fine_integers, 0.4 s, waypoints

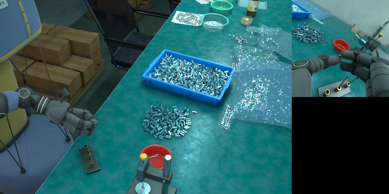R 711 -317 143, 91 20 -36, 33 -88 35, 0, tips 0 -13 159, 15 10 160, -15 10 160. Camera 1170 -1036 978, -27 72 -64, 93 37 2
71102,-31696,14302,24047,7478,17205,35,0,-1280,15892,1517,1021,16037,-1517,991,16001

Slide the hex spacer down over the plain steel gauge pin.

70233,-34554,15613,22797,3314,19664,0,0,-1116,15813,1517,911,15984,-1517,886,15990
